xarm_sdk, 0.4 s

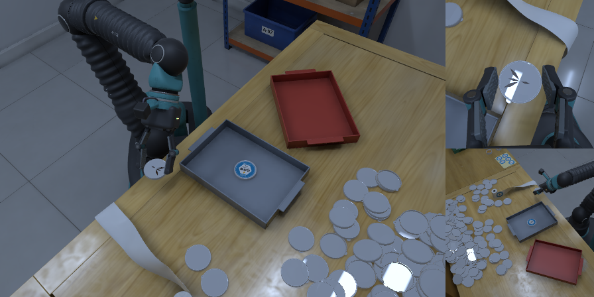R 346 56 76, 67 -25 -70, -35 -94 0, 53. Camera 778 180 673, -61 4 -79, 10 99 -3
arm.set_servo_cartesian([346.3, 55.6, 76.1, 179.9, -45.6, -20.7])
arm.set_gripper_position(470)

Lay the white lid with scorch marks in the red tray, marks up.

arm.set_servo_cartesian([332.0, 94.7, 89.4, 179.9, -45.7, -15.1])
arm.set_gripper_position(418)
